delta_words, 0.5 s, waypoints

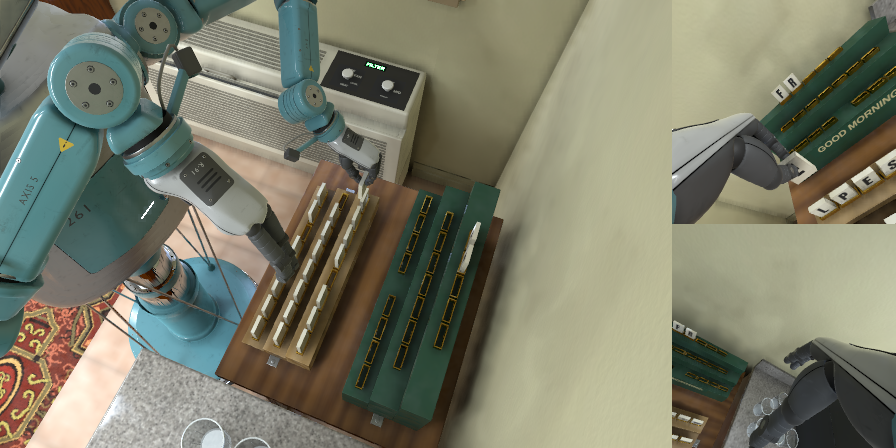R -107 512 244, 0 100 0, 80 0 -60, 96, tips 15 -12 123, 21 106 124, 4 106 125. L 42 910 564, 11 99 -4, -94 12 31, 0, tips 15 -37 124, 16 -55 125, 7 -44 64. Base. Camera 1148, -2 89 45, 100 2 0

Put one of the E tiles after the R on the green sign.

R right 0 L right 66 up 77 near 86 tipaway 0t501491497i502510497m500499498 B500500500
